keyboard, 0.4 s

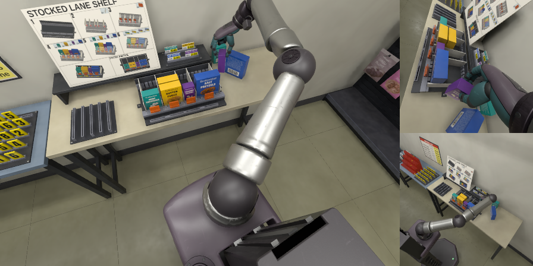R 100 533 731, 5 100 -6, -98 6 17, 26, tips 15 26 124, 24 67 125, 6 67 125, -10 42 56, -22 42 51. Base. Camera 695, 0 86 51, 100 0 0

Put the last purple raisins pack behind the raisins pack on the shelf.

> a65 r20 s5 k3 e24 l2 x15 ring 0 2 -2
